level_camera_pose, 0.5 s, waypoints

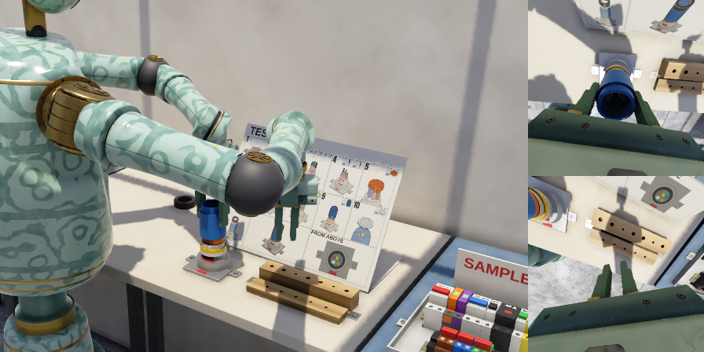R 55 593 1185, -1 100 0, 100 1 3, 17. L -103 621 1320, -1 100 0, 76 0 -66, 58. Base. Camera 748, 1 37 93, 100 -2 0
R514648546499600500600501503017 L474655580499600500576500434058 B500500500

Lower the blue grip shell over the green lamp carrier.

L474658580500600500575500434048
